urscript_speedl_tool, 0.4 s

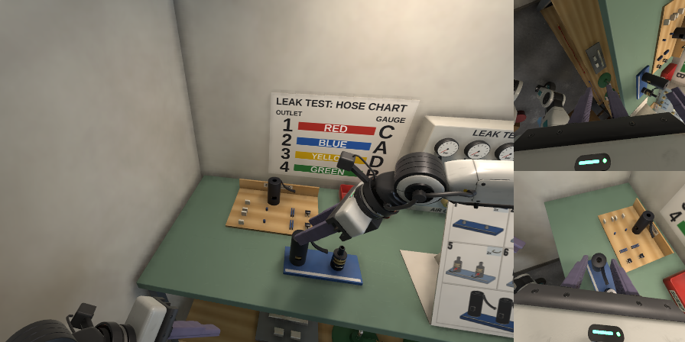R 118 418 374, -47 82 34, 63 3 78, 54. L -91 506 182, 53 78 34, 32 -55 77, 35. Base. Camera 553, 0 56 83, 100 0 0

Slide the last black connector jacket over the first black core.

speedl(in_tool([0.015, 0.010, -0.003, 0.00, -0.03, 0.62]), a=5) # right
rq_move(147) # right
speedl(in_tool([0.000, 0.000, 0.000, 0.00, 0.00, 0.00]), a=5) # left
rq_move(186) # left
set_base([0.000, 0.000, 0.000])
